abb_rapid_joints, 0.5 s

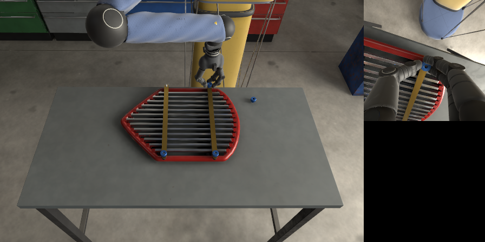R joints 76 24 -123 137 -71 -37 94, 344 -100 918, 0 0 -100, -26 96 0, 7, tips 0 -17 175, 15 6 175, -15 20 178. Torso joints 932. Base. Camera 1266 -232 1881, -59 1 -81, -1 100 1
MoveAbsJ [76.4,24.5,-123.1,136.6,-71.0,-36.6,94.5], vmax, fine, tool0;
g_MoveTo 7.4;
Set_thumb [0.0,-16.5,175.4];
Set_index [15.2,6.3,174.8];
Set_middle [-15.2,20.4,178.1];
Set_torso [932.0];
Set_base [0.0,0.0,0.0];

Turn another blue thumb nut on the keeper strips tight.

MoveAbsJ [76.6,24.4,-122.9,136.4,-71.0,-36.2,94.5], vmax, fine, tool0;
g_MoveTo 29.2;
Set_thumb [0.0,-26.3,176.1];
Set_index [15.2,25.5,177.3];
Set_middle [-15.2,28.1,178.2];
